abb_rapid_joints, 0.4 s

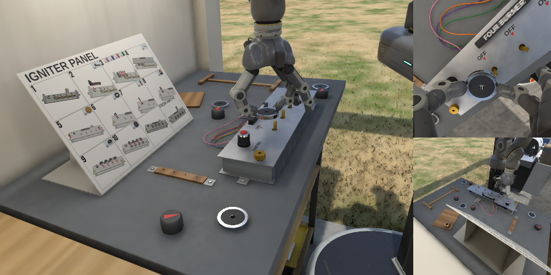R joints -60 36 -60 131 38 47 110, 452 50 109, 1 0 -100, -94 -35 -1, 47, tips 0 -37 159, 30 100 174, 0 33 160, -30 100 174. Torso joints 827. Base. Camera 538 795 428, 8 -89 -46, -100 -5 -8
MoveAbsJ [-59.8,35.6,-59.9,131.1,38.0,47.5,110.0], vmax, fine, tool0;
g_MoveTo 47.0;
Set_thumb [0.0,-37.0,159.3];
Set_index [30.3,100.2,174.1];
Set_middle [0.0,33.3,160.5];
Set_ring [-30.3,99.7,173.7];
Set_torso [827.1];
Set_base [0.0,0.0,0.0];

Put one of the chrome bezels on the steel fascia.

MoveAbsJ [-57.9,36.1,-59.0,135.2,42.4,44.3,109.0], vmax, fine, tool0;
g_MoveTo 31.8;
Set_thumb [0.0,-32.7,157.6];
Set_index [30.3,99.9,174.3];
Set_middle [0.0,27.6,158.5];
